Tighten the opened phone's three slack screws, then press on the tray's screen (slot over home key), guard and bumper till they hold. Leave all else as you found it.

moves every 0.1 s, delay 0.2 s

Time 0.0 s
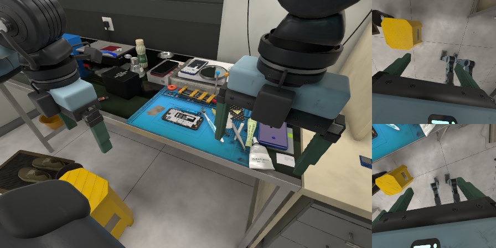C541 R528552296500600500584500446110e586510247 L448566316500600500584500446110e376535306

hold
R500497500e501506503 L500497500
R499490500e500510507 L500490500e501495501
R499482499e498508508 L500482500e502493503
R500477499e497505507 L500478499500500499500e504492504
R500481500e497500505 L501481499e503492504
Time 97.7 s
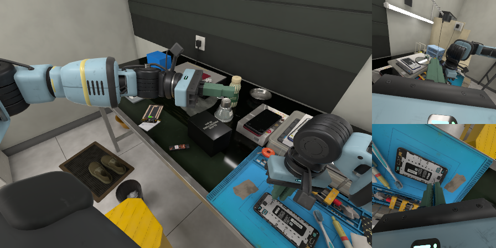C541 R561610306499600500400499509008e604555243 L528555344598500478478500402000e404544328

R501501500500473500500
R500502500500499500500
R500504500500515500500
R499503500500525500500
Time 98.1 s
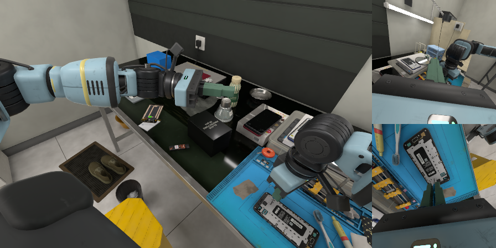C541 R561610306500600500410500456008e604553243 L528555344598500478478500402000e404544328

R499502500499539500500
R499502500499551500500
R499502500500556500500e499503500
R499502500500557500500
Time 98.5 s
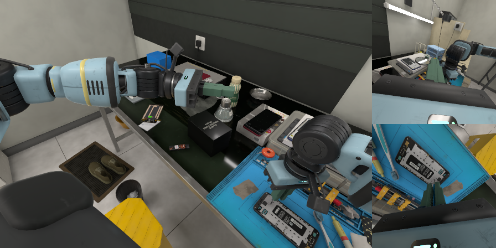C541 R561610306500600500400500502008e604555243 L528555344598500478478500402000e404544328

R499502501499557501500
R499502501499557501500e498505501
R499502501499557500500
R499502501499553500500
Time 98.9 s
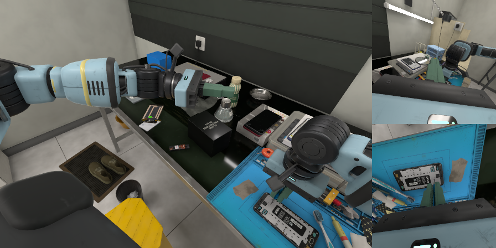C541 R560611307499600500436499577008e603557243 L528555344598500478478500402000e404544328

R500502501500533500500
R500502500500512500500
hold
hold
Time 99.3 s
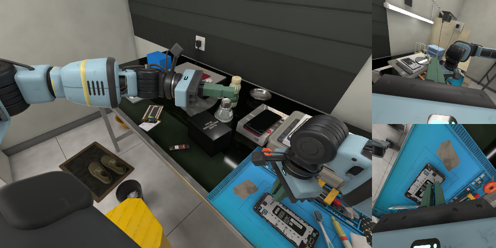C541 R560611307500600501493499600008e603559243 L528555344598500478478500402000e404544328

hold
hold
hold
R500502500499524500500e499501501
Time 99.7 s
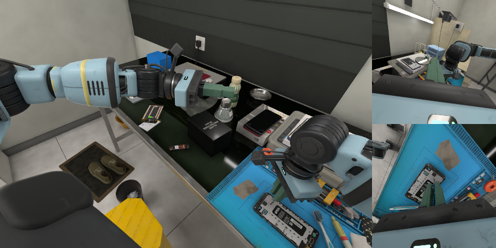C541 R560611307500600500494500600008e603559243 L528555344598500478478500402000e404544328

R500502501499548501500
R500502501499556501500
R500502501499557500500e498505500
R501502501499558500500
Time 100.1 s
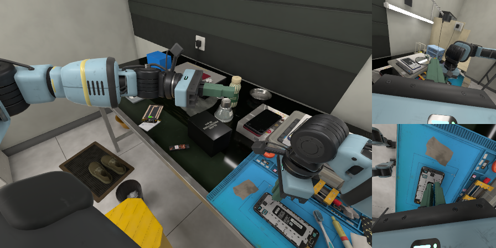C541 R560611307499600500549500587008e602561243 L528555344598500478478500402000e404544328

R501502500499558500500
R501502500499558501500
R501502500499553501500e500506498
R501502500500533500500
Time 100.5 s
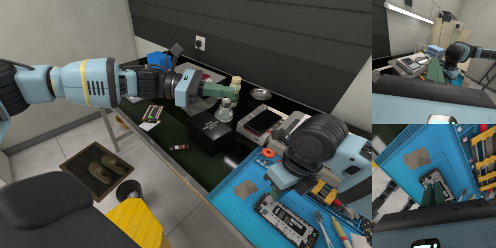C541 R561611308500600500596500529008e602563243 L528555344598500478478500402000e404544328

R500502500500512500500
hold
hold
hold
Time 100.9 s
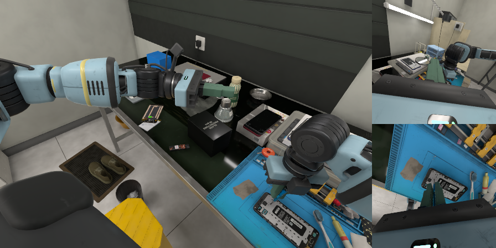C541 R561611308500600500599501488008e601564243 L528555344598500478478500402000e404544328

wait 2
R501502499499523500500
R501502499499547500500
R501502499499556500500e499508498
R501502499500557501500
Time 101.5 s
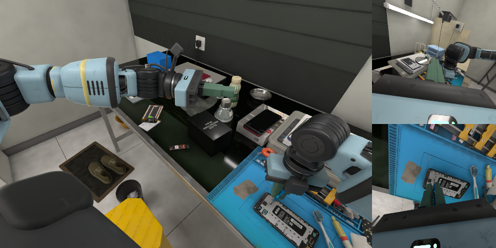C541 R561611308500600500589500455008e601566243 L528555344598500478478500402000e404544328

R501502499500557501500
R500502499499557500500
R500502498499557500500e497508499
R500502498499553501500
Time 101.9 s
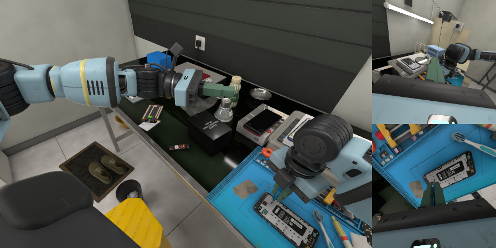C541 R562611307500600500523500403008e600570242 L528555344598500478478500402000e404544328

R500502499500533501500
hold
hold
hold
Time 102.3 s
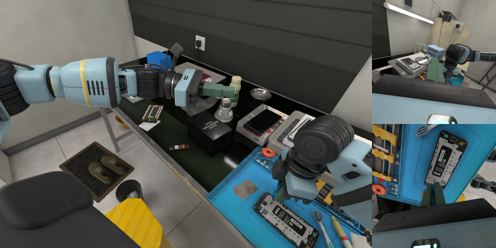C541 R562611307499600500473500404008e599572241 L528555344598500478478500402000e404544328

hold
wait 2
R499500500
R499498500500496500500
R500497502500477500500
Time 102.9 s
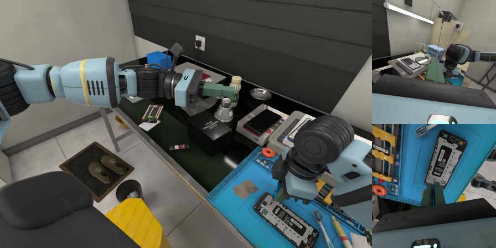C541 R562611307499600500473500404008e599572241 L528555344598500478478500402000e404544328

R501496503500455500500
R500498504500446500500e502487504
R500499505501445499500e502487504
R500500505501445500500e501490503
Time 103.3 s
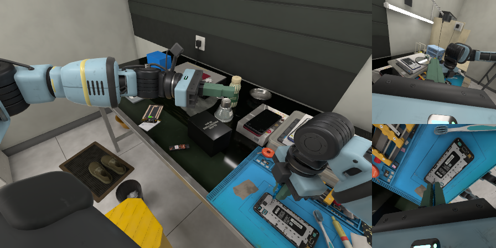C541 R562610308499600500529500404008e600568243 L528555344598500478478500402000e404544328

R499500504500445500500e500491503
R499500504501445500500e499491504
R498500504501445500500e499492504
R499500504501445500500e499493504
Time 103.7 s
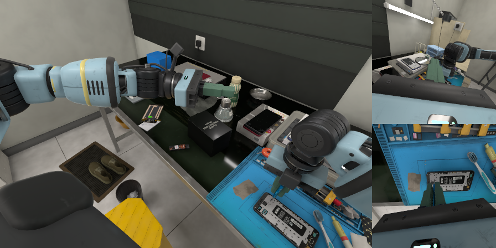C541 R561610310499600500591501458008e600564244 L528555344598500478478500402000e404544328

R499500504501445500500e499493503
R499500503501445499500e499493503
R499500503501445499500
R499500502500445500500
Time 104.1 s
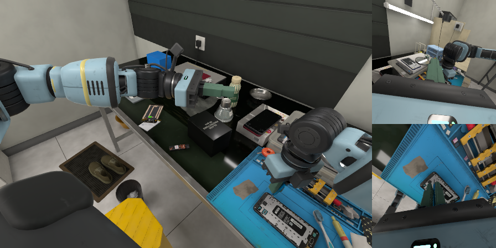C541 R561610311499600500595501530008e600562245 L528555344598500478478500402000e404544328

R499499502500445500500
R499500502501445499500e499493503
R499500502501445499500
R499500502501445500500
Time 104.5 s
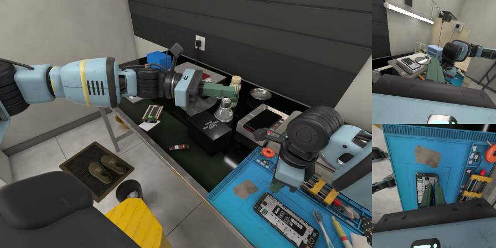C541 R560610312500600500531500595008e599559246 L528555344598500478478500402000e404544328

R500500502500444500500
R501500502500445500500e499492503
R501500503501445500500
R501499503501445500500
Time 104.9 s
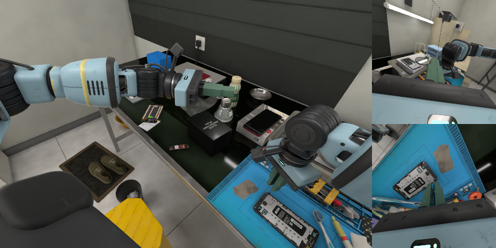C541 R560610313499600500449500586008e599556247 L528555344598500478478500402000e404544328

R501500502501445500500
R501500501501445500500
R502500500501447499500e501495500
R501500500501460499500
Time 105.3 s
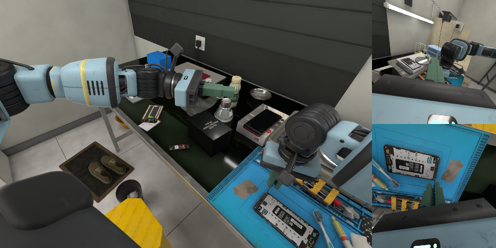C541 R560610314499600500404499530008e599555247 L528555344598500478478500402000e404544328

R500500500500474500500
R500500500500480500500
R501500500500481500500
R501500500500482500500e501492501
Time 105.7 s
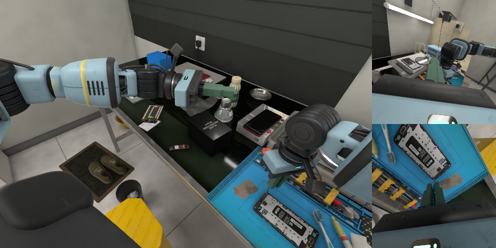C541 R561610314500600500403500475008e599554247 L528555344598500478478500402000e404544328

R501500500500488500500e502476501
R500501500500500500500
R500502500500510500500e500493500
R500505499500518500500
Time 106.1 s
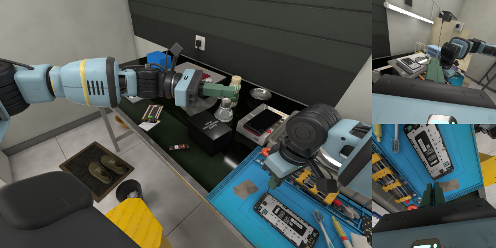C541 R561609314500600500411500455008e599549248 L528555344598500478478500402000e404544328

R500503500500524500500
R499503500499528500500
R499503500499530500500
R499503500500531501500e500500501
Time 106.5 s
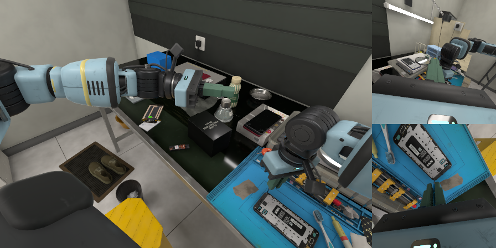C541 R561611314500600500401500489008e599548248 L528555344598500478478500402000e404544328

R499503500500527501500
R500503500500515500500
R500503500500505500500
hold
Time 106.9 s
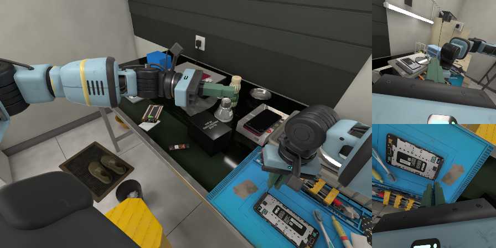C541 R561610314499600500403499525008e599548248 L528555344598500478478500402000e404544328

hold
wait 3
R500503500499523500500
R499503501499547500500
R499503501499555500500e499501500
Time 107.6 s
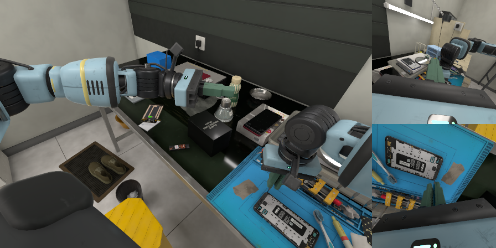C541 R561610314499600500404499526008e599548248 L528555344598500478478500402000e404544328

R500503501500556500500
R500503501500556500500
R501503502499552500500e499501500
R501503501499532500500
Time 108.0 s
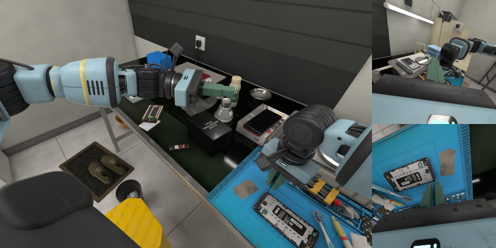C541 R560610315500600500459500591008e599549249 L528555344598500478478500402000e404544328

R501503500500511500500
hold
hold
hold
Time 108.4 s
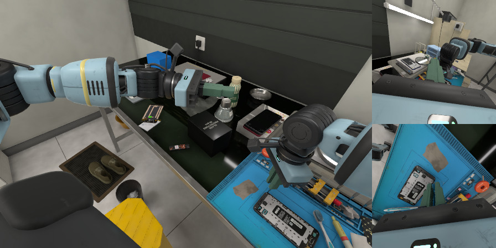C541 R560610315499600500496500600008e598549249 L528555344598500478478500402000e404544328

hold
hold
R501503501500524500500
R501503501499549500500e499501501
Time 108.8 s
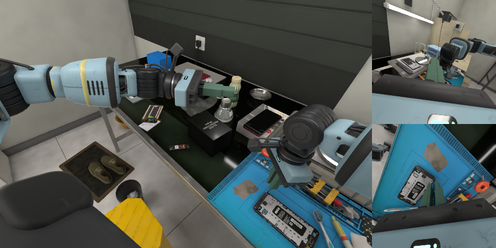C541 R560610315499600500496500600008e598549249 L528555344598500478478500402000e404544328

R501503501499557500500
R501503501499557500500
R501503501499558500500e499502500
R502503500500558500500
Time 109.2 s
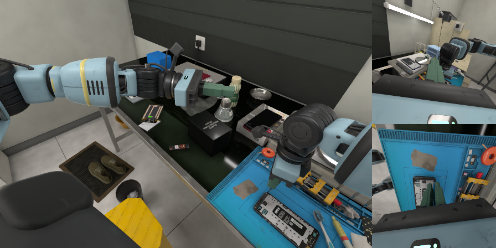C541 R560610316499600500561500580008e598549249 L528555344598500478478500402000e404544328

R502503500500557500500
R502503500499554500500e500501500
R501503500499534500500
hold
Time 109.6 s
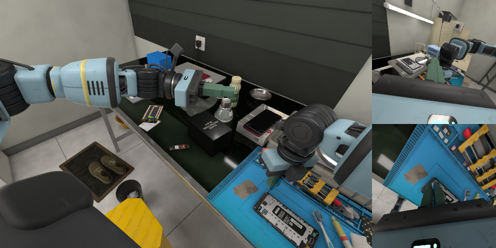C541 R561611316499600500600501496008e598549249 L528555344598500478478500402000e404544328

hold
R500503500500500500500
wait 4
R501503500500524500500
R501503500500548500500
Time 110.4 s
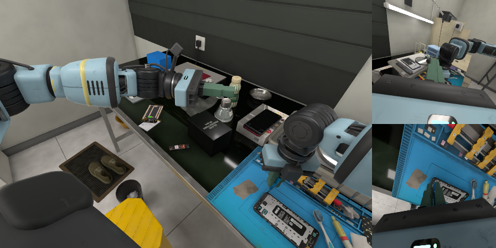C541 R561610316500600500599500486008e598549249 L528555344598500478478500402000e404544328

R502503499500556500500e502501498
R502503499500557501500
R501503499499557501500
R501502499499557500500e500502500
